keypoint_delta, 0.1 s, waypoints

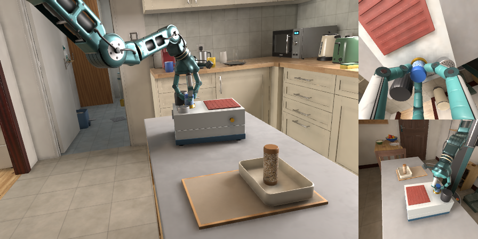R 21 211 978, 1 100 1, -80 1 -60, 29, tips 0 -23 151, 20 12 151, -20 11 150. Base. Camera 1178, -2 29 96, 100 8 0

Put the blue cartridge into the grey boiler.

R500519500486501489509500506t500519491i475485486m523488488 B500500500
